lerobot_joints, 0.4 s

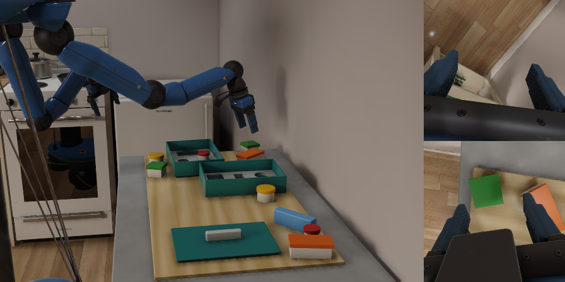R joints 8 50 56 -1 -89 3, 756 -316 119, 29 -6 -96, -19 -98 0, 76. L joints 11 9 126 0 -114 -98, 498 303 124, 35 7 -93, 93 4 35, 94. Torso joints 643. Base. Camera -529 -1728 627, 59 75 -28, 78 -62 -1
{"right_j1.pos": 8.5, "right_j2.pos": 49.7, "right_j3.pos": 56.4, "right_j4.pos": -0.8, "right_j5.pos": -88.9, "right_j6.pos": 2.6, "right_grip.pos": 81, "left_j1.pos": 11.3, "left_j2.pos": 9.2, "left_j3.pos": 126.1, "left_j4.pos": -0.1, "left_j5.pos": -114.3, "left_j6.pos": -98.5, "left_grip.pos": 100, "t1.pos": 643.1, "forward.pos": 0.0, "left.pos": 0.0, "turn_left.pos": 0.0}

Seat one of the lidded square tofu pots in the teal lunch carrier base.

{"right_j1.pos": 8.7, "right_j2.pos": 49.4, "right_j3.pos": 56.9, "right_j4.pos": -0.7, "right_j5.pos": -89.1, "right_j6.pos": 2.5, "right_grip.pos": 81, "left_j1.pos": 11.0, "left_j2.pos": 9.1, "left_j3.pos": 126.5, "left_j4.pos": -0.3, "left_j5.pos": -114.4, "left_j6.pos": -98.3, "left_grip.pos": 100, "t1.pos": 643.1, "forward.pos": 13.7, "left.pos": 24.1, "turn_left.pos": -0.1}
